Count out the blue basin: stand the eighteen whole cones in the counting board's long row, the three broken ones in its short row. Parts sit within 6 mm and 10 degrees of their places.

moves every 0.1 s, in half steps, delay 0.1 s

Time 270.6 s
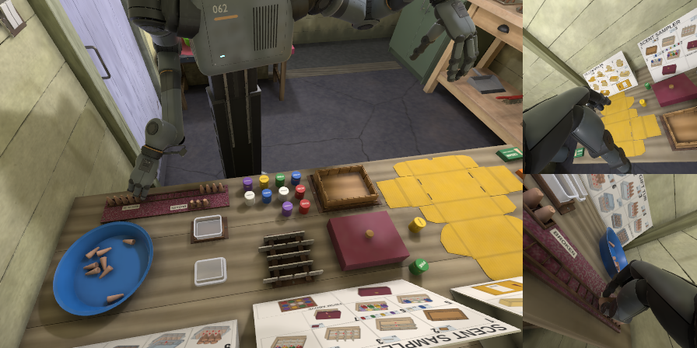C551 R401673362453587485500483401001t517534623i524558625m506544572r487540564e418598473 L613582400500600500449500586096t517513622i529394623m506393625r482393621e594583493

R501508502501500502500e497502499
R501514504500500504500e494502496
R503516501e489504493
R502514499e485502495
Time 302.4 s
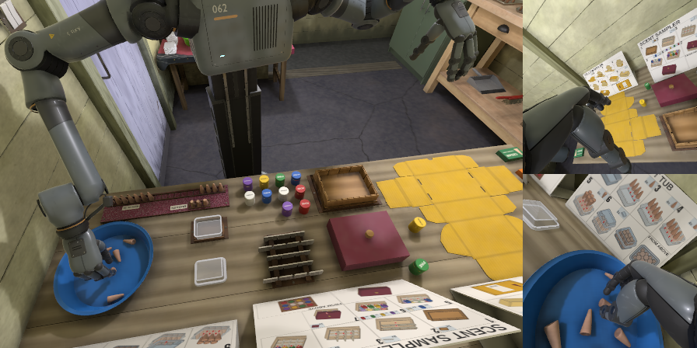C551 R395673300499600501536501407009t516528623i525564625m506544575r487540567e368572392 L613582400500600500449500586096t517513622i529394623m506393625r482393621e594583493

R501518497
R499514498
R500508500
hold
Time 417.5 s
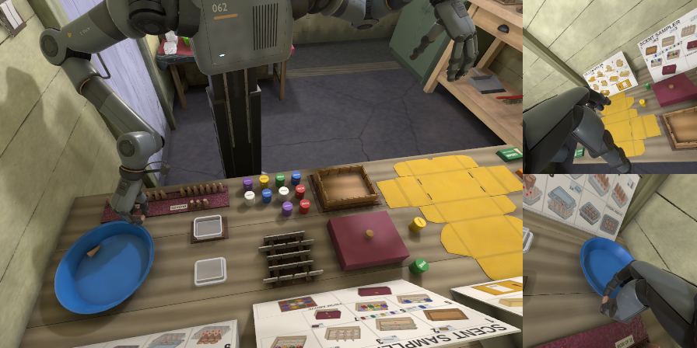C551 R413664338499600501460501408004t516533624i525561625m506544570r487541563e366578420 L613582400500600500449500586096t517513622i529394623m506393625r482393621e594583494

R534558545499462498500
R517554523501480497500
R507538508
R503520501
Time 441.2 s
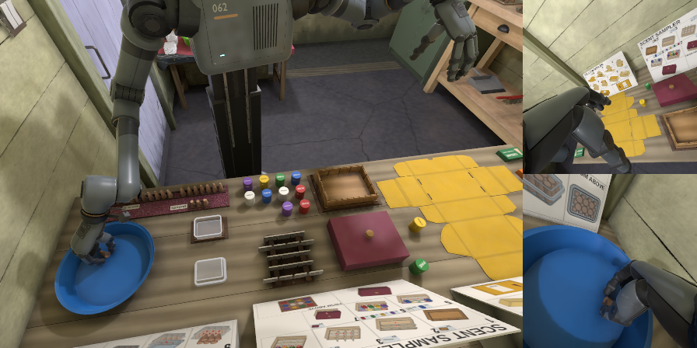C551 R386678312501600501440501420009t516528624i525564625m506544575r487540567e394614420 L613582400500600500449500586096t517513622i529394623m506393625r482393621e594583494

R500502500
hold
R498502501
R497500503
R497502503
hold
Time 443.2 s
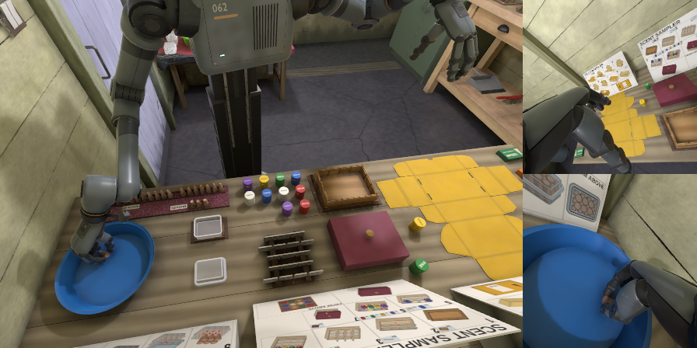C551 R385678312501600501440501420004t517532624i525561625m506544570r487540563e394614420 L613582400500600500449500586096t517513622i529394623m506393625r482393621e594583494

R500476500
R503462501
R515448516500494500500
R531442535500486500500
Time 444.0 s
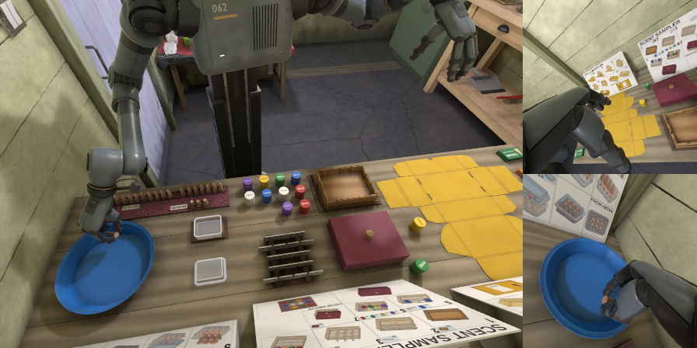C551 R397664324500600501455501411004t517532624i525561625m506544570r487540563e390608434 L613582400501600500449500586096t517513622i529394623m506393625r482393621e594583494

R585512588500464500500e501464570
R580524581502466499500
R562542562501474497500
R539554541501484497500
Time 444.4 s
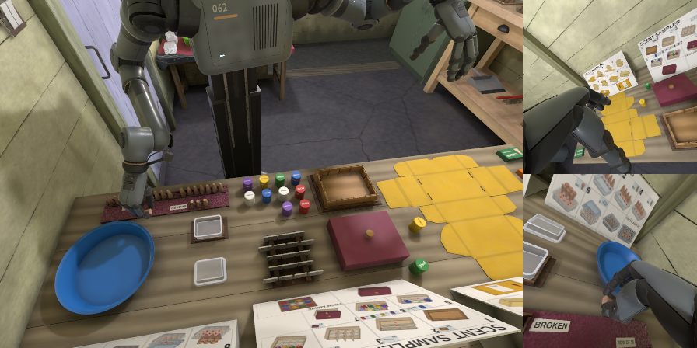C551 R416666343499600501480501402004t517532624i525561625m506544570r487540563e390601449 L613582400500600500449500586096t517513622i529394623m506393625r482393621e594583494

R519550521502492499500
R507536506
R502518499
hold
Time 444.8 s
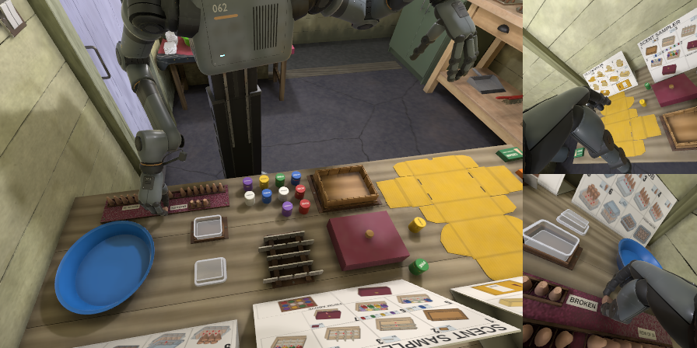C551 R421676349499600502488502401004t517532624i525561625m506544570r487540563e394602452 L613582400500600500449500586096t517513622i529394623m506393625r482393621e594583494

hold
R498500501t501503499i500498499r500501499
Rt500501500i500499500r500500499
Rt500499500i500501500r500499500
Rt500498500i500501500r500499501
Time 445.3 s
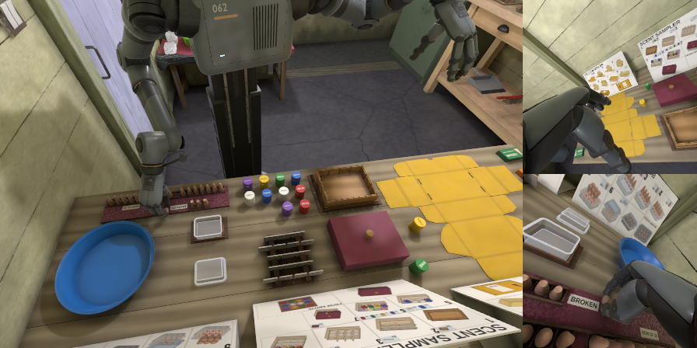C551 R421677349499600502488502401004t516532624i525562625m506544570r487541562e394602452 L613582400500600500449500586096t517513622i529394623m506393625r482393621e594583494

Rt500498500i500502500
Rt500498500i500502500
Rt500498500i500501500m500500501r500500501
Rm500500503r500500502
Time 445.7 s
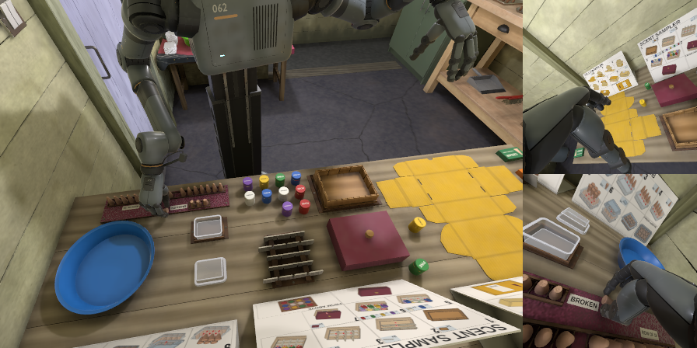C551 R421677349499600502488502401008t516530624i525564625m506544570r487540563e394602452 L613582400500600500449500586096t517513622i529394623m506393625r482393621e594583494

Rm500500504r500500503
hold
Rm500500502
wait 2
R491504499509502477500
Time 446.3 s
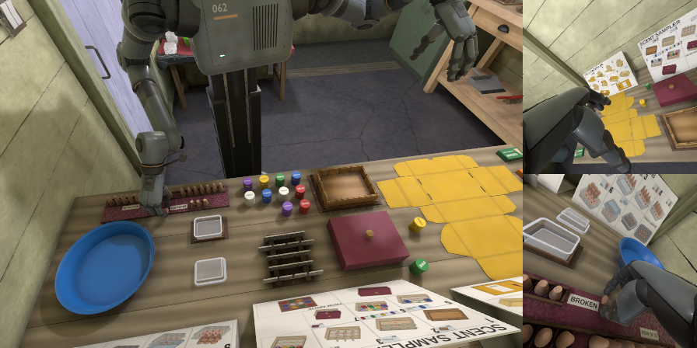C551 R421677349499600502488502401009t516529624i525564625m506544575r487540566e394602452 L613582400500600500449500586096t517513622i529394623m506393625r482393621e594583494

R483508496519506454500
R481508494522508447500e421446449
R480508497522508447500
R484508497519508459500
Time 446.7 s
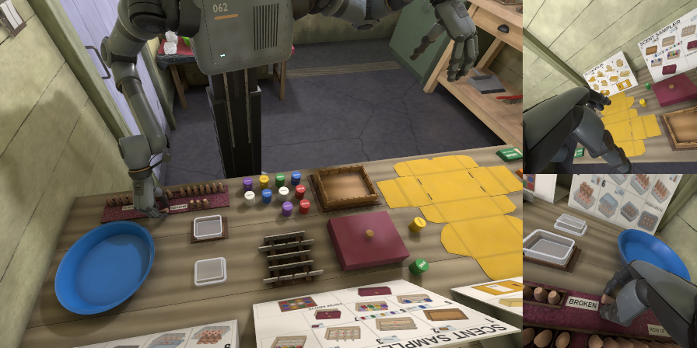C551 R420678349526596512486516402009t517528624i525564625m506544575r487540566e383595446 L613582400500600500449500586096t517513622i529394623m506393625r482393621e594583494

R489506498511506472500
R496502500506504487500
hold
R501500502500500500500
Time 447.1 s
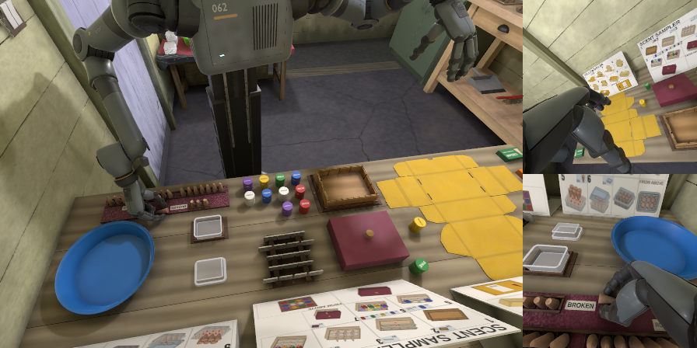C551 R418679348548586519487528405009t517528624i525564625m506544575r487540566e374587438 L613582400500600500449500586096t517513622i529394623m506393625r482393621e594583494

hold
R500500500
hold
Rt500504500i500498500
R500498496500504500500t500506500i499495500
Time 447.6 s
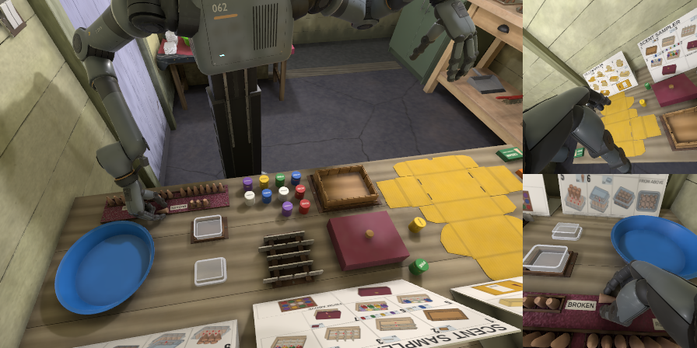C551 R418679348548586519487528405009t517528624i525564625m506544575r487540566e374587438 L613582400500600500449500586096t517513622i529394623m506393625r482393621e594583494

R501498491500508500500
Rt500506500i499495500
R499500498500502500500t500506500i499495500
Rt501504499i500497499
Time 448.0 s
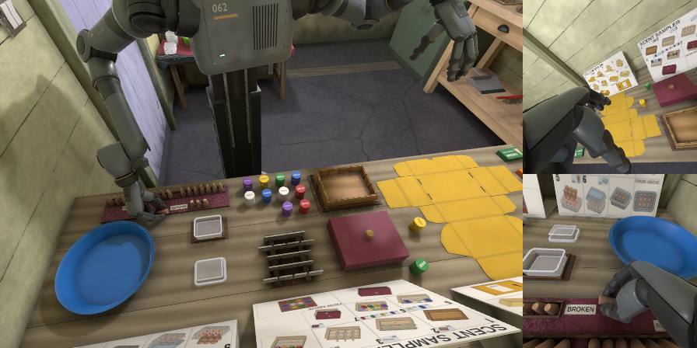C551 R418678347548586517483528405002t516533624i525560625m506544575r487540566e375589439 L613582400500600500449500586096t517513622i529394623m506393625r482393621e594583494

Rt501504498m500500498r500501498
Rm500500497
R500498500i500497499r500500497
R500492500m500500497r500500498
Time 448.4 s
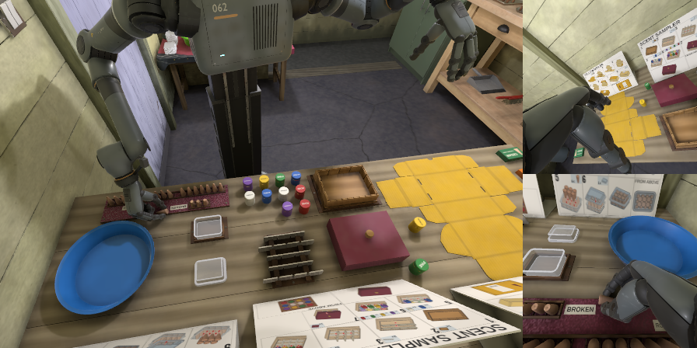C551 R418678347549586517483528406001t517534624i525559625m506544573r487541565e375589439 L613582400500600500449500586096t517513622i529394623m506393625r482393621e594583494

R500478500
R502462506499498503500
R512450521494490519500
R522446536491480540500
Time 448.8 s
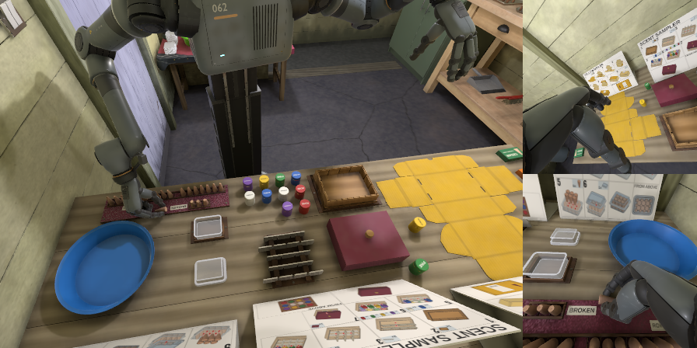C551 R418674347548586517483528405001t517534623i525559625m506544570r487541563e374586440 L613582400500600500449500586096t517513622i529394623m506393625r482393621e594583494

R528460545485472555500
R531478548477468564500
R530490544474468568500
R528496541472470566500e547522546
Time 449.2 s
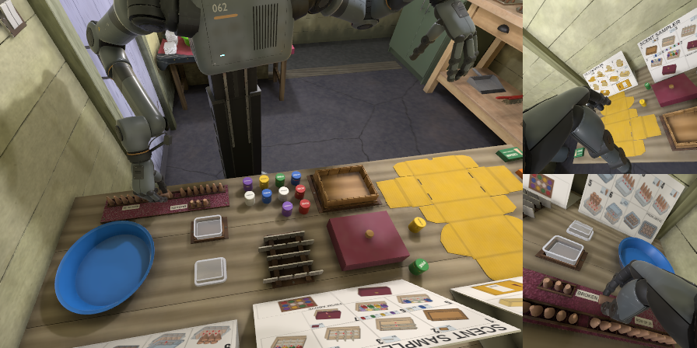C551 R422666357509599512494513401001t517534623i525559625m506544570r487541563e381587452 L613582400500600500449500586096t517513622i529394623m506393625r482393621e594583494

R525500538467470566500e544514543
R521504533465470565500e539510534
R518510525461470562500e526510518
R515518518461470560500e509516496
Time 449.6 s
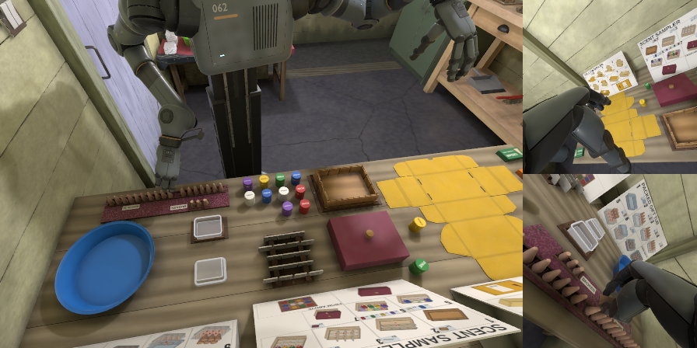C551 R426665364459590485516491402001t517534623i525559625m506544570r487541563e390591461 L613582400501600500449500586096t517513622i529394623m506393625r482393621e594583494

R511530513462472553500
R507538508464476541500
R503538503478486526500
R503534501490494512500
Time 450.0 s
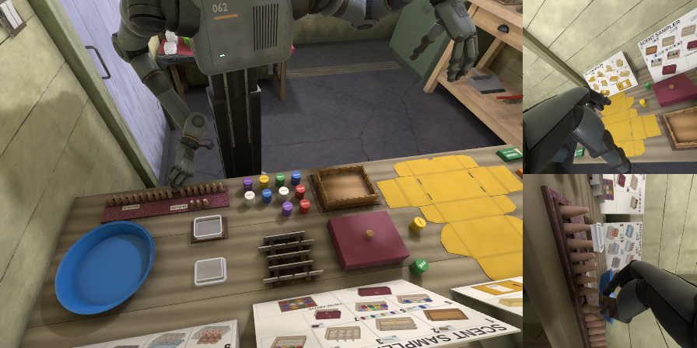C551 R428669366435560453542476412001t517534623i525559625m506544570r487541563e392596458 L613582400500600500449500586096t517513622i529394623m506393625r482393621e594583494

R503520501
hold
hold
hold
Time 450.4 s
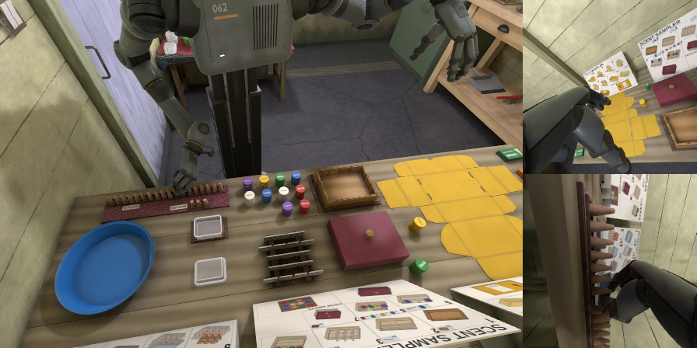C551 R428673366434554448546474415001t517534623i525559625m506544570r487541563e393599455 L613582400500600500449500586096t517513622i529394623m506393625r482393621e594583494

R497502499
R497506499499498498500
R497508499
R498510501499500498500
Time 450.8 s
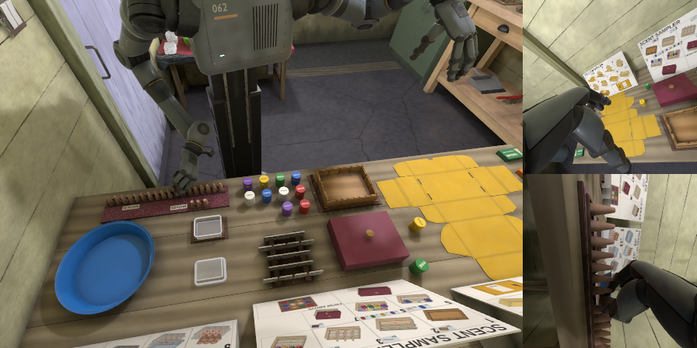C551 R428674366434554448546474415001t517534623i525559625m506544570r487541563e392599455 L613582400500600500449500586096t517513622i529394623m506393625r482393621e594583494

R500512500499500498500
R500512500
R500508500
hold
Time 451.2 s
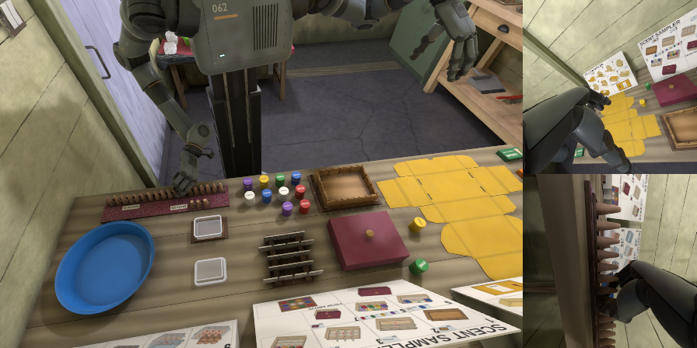C551 R428676366435555447546473415001t517534623i525559625m506544570r487541563e393600454 L613582400500600500449500586096t517513622i529394623m506393625r482393621e594583494

hold
hold
R498500501
R499502503
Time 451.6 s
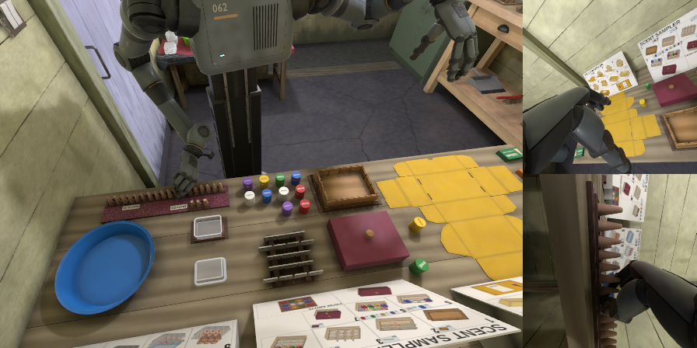C551 R428677366435555447546473415001t516534623i525559625m506544570r487541563e393600454 L613582400500600500449500586096t517513622i529394623m506393625r482393621e594583494

R499504503
R498506501
hold
R500500500
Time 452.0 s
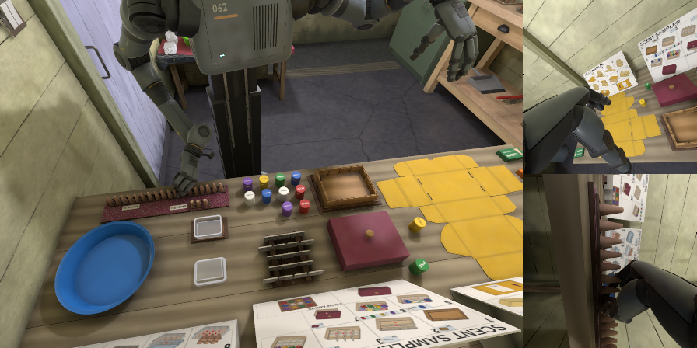C551 R428677366435555447546473415000t516535623i525560625m506544570r487541563e393600454 L613582400500600500449500586096t517513622i529394623m506393625r482393621e594583494

hold
hold
hold
hold
hold
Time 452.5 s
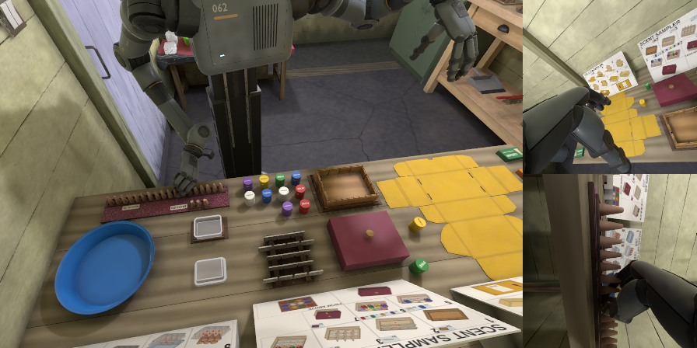C551 R428677366435555447546473415000t516535623i525560625m506544570r487541563e393600454 L613582400500600500449500586096t517513622i529394623m506393625r482393621e594583494

Rt501501500i500497499r500500499
Ri500499500r500500499
Rt500499500i500501500r500500501
Rt500498500i500502500r500500501
Rt500497500i500502500
Rt500496500i500503500
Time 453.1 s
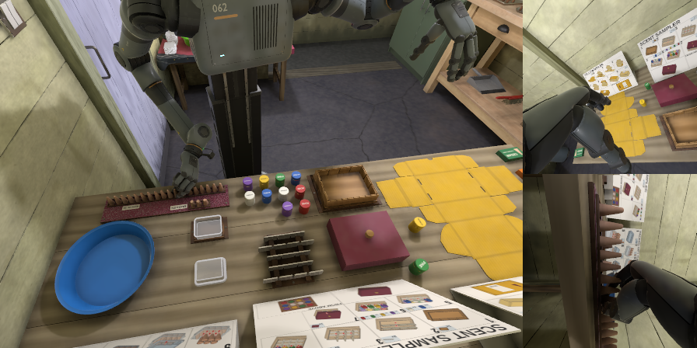C551 R428677366435555447546473415002t515534623i525561625m506544570r487541563e393600454 L613582400500600500449500586096t517513622i529394623m506393625r482393621e594583494

Rt500495500i500503500
Rt500495501
Rt501495501
R498500501t501495501
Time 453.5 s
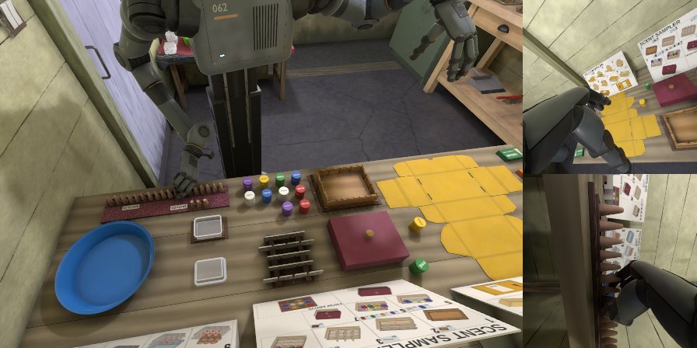C551 R428677366435555447546473415005t515532623i525564625m506544570r487541563e393600454 L613582400500600500449500586096t517513622i529394623m506393625r482393621e594583494

hold
hold
Rt501499500m500500501
Rt500501500
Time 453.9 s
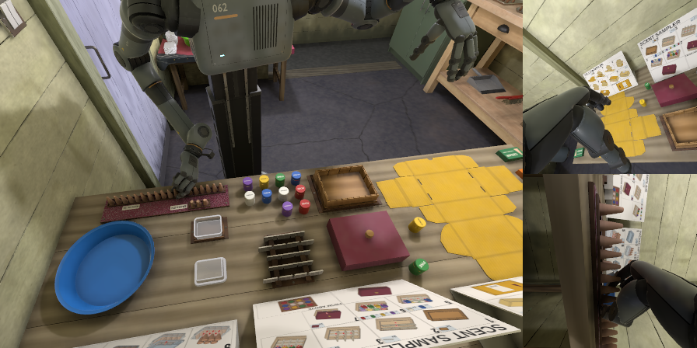C551 R428677367435555447546473415010t516528623i525565625m506544570r487541563e393600454 L613582400500600500449500586096t517513622i529394623m506393625r482393621e594583494

Rt500502500
R500496500t500502500
R500482500t500502500
R500470500t500501500m500500501r500500501
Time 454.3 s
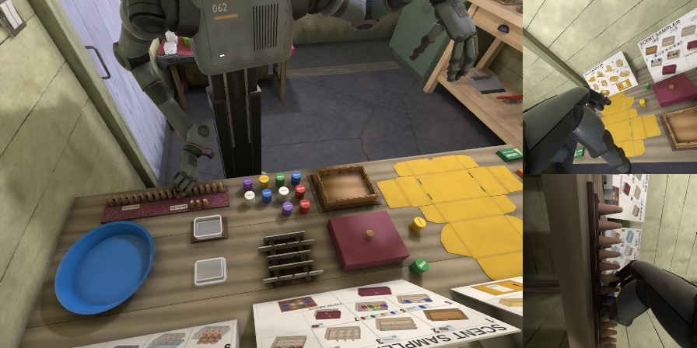C551 R428676366435555447546473415008t516529623i525565625m506544571r487541563e392600454 L613582400500600500449500586096t517513622i529394623m506393625r482393621e594583494

R499462498t500499500m500500502r500500502
R499456498m500500503r500500503
R497440499t501499500
R495422493500500500500m500500502
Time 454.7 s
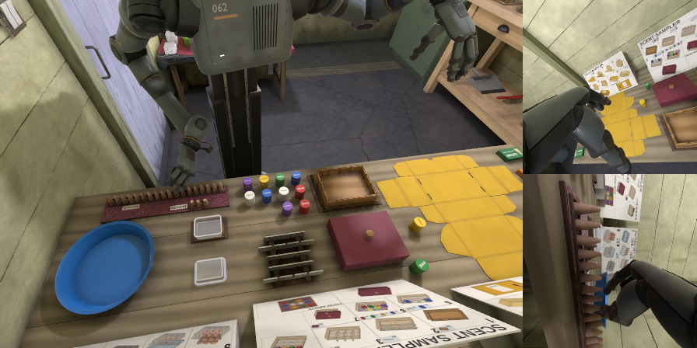C551 R428667366435555447546473415009t516529623i525565625m506544573r487541565e390596456 L613582400500600500449500586096t517513622i529394623m506393625r482393621e594583494

R490412480501500497500
R479418461504500494500
R463442431509500490500
R449468404514500486500
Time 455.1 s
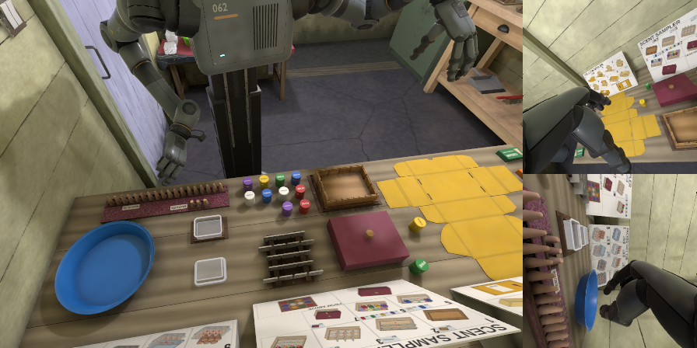C551 R424650360437559449545474415009t517529623i525565625m506544575r487541566e386587459 L613582400500600500449500586096t517513622i529394623m506393625r482393621e594583494

R444486393515498484500
R444494391513498482500e467512436
R449498400511500485500e462508429
R455498416512500487500
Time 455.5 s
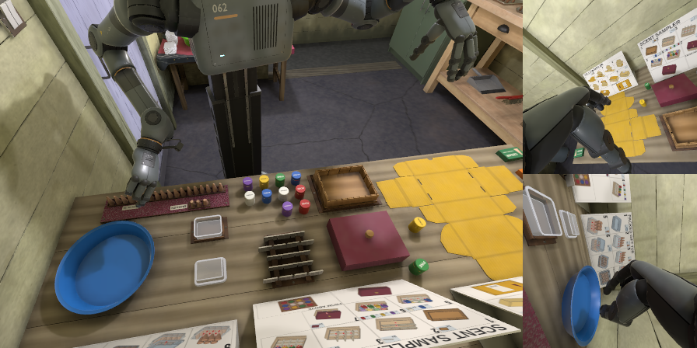C551 R412647337445571455542478412009t517529623i525565625m506544575r487541566e380588450 L613582400500600500449500586096t517513622i529394623m506393625r482393621e594583494

R467498440509500490500
R479500463504500494500
R489500483
hold
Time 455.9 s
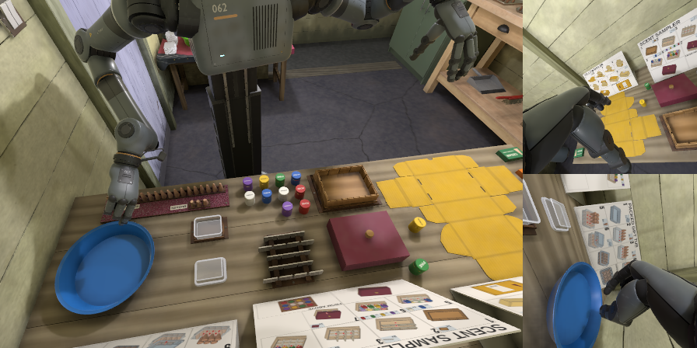C551 R406647325450577460541480411009t517529623i525565625m506544575r487541566e375588439 L613582400500600500449500586096t517513622i529394623m506393625r482393621e594583494

hold
hold
hold
hold
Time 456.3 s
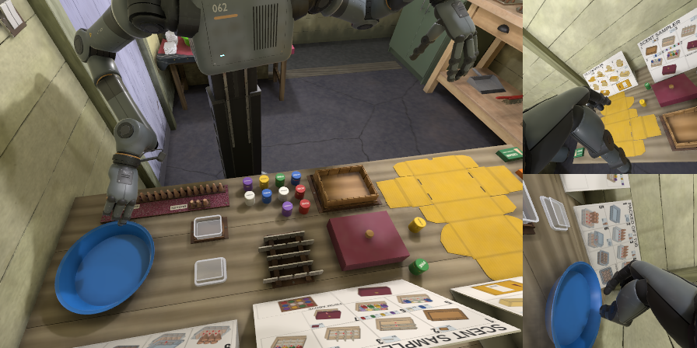C551 R406646325450576460541480411009t517529623i525565625m506544575r487541566e374588438 L613582400500600500449500586096t517513622i529394623m506393625r482393621e594583494

hold
hold
hold
hold
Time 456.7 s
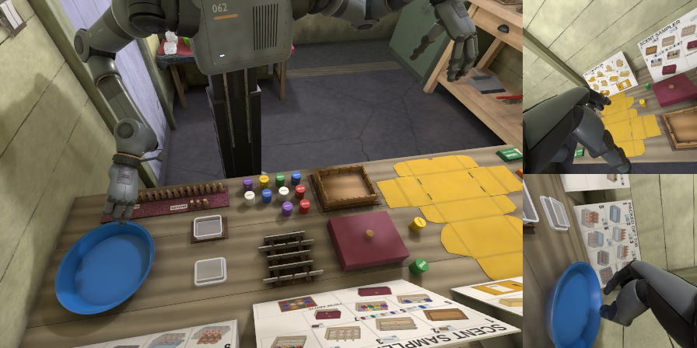C551 R406647325450576460541480411009t517529623i525565625m506544575r487541566e374588438 L613582400500600500449500586096t517513622i529394623m506393625r482393621e594583494

done
